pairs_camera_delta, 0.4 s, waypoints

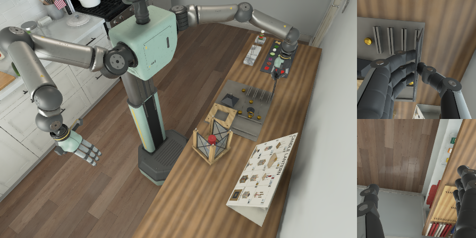R -402 146 880, 6 61 79, 97 16 -20, 126, tips 0 -75 145, 23 74 147, 0 74 147, -23 74 147. L 638 -276 1387, 7 60 79, 88 34 -33, 0, tips 0 8 144, 23 -7 146, 0 -7 146, -23 -7 147. Base. Camera 1188, -6 -60 -80

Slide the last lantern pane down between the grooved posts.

R: position x=+0 y=+0 z=+0 rotation rx=+0.1 ry=+0.0 rz=+0.0 index index_x=+0 index_y=+0 index_z=+0 middle middle_x=+0 middle_y=+0 middle_z=+0 ring ring_x=+0 ring_y=+0 ring_z=+0 | L: position x=-116 y=+36 z=-82 rotation rx=+1.1 ry=+2.3 rz=+5.0 thumb thumb_x=+0 thumb_y=-24 thumb_z=-15 index index_x=+0 index_y=+13 index_z=-6 middle middle_x=+0 middle_y=+13 middle_z=-7 ring ring_x=+0 ring_y=+15 ring_z=-7 | base forward=+0 left=+0 turn_left=+0.0
